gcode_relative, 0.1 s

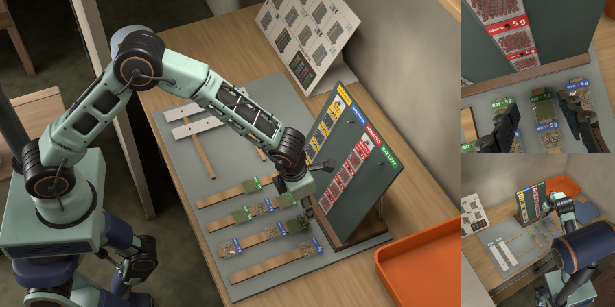R 615 -17 117, 21 8 -97, 30 -95 -1, 58. Base. Camera 416 -723 1303, 2 60 -80, 100 -7 -3

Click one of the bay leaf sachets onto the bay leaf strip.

G91 G1 X0.1 Y-0.1 Z-15.1 A-1.1 B3.0 C0.0 S57.9
